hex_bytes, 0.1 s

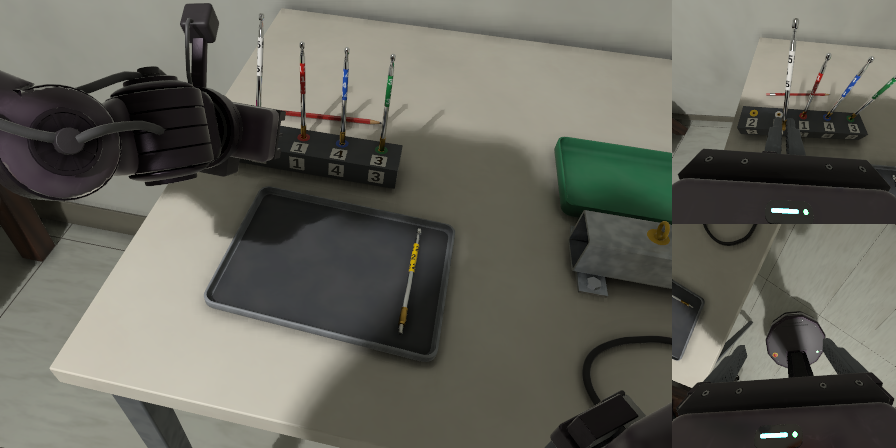R 127 256 12, 0 100 0, 42 0 -91, 110. L -81 355 477, 20 55 81, 97 0 -24, 6. Camera 441, 2 74 67, 100 -3 0

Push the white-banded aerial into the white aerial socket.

8008008008008008000008167DD8768018D47F9FFF
